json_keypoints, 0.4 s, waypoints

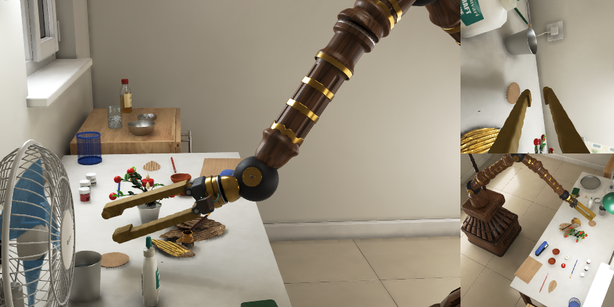R 1208 208 92, 93 -15 -34, 35 1 94, 36. Camera 1063 1438 598, -8 -96 -28, -100 8 0
{"arm": {"points": [1096.3, 226.7, 132.9, 1198.0, 208.1, 65.8, 1217.3, 208.7, 117.9]}}

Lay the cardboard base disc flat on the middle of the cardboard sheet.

{"arm": {"points": [1121.6, 229.5, 114.0, 1227.7, 207.3, 55.4, 1242.1, 204.6, 109.0]}}
